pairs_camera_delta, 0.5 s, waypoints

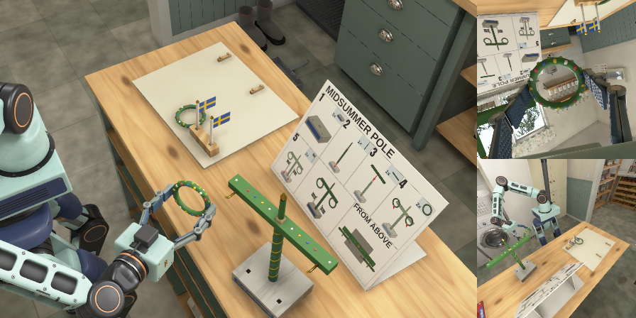R -103 90 1088, 47 -55 69, -87 -39 29, 90. Base. Camera 1168, 1 -62 -79

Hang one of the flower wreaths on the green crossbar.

position x=+50 y=+20 z=-37 rotation rx=+9.0 ry=+15.3 rz=+9.3 grip=-7 | base forward=+0 left=+0 turn_left=+0.0
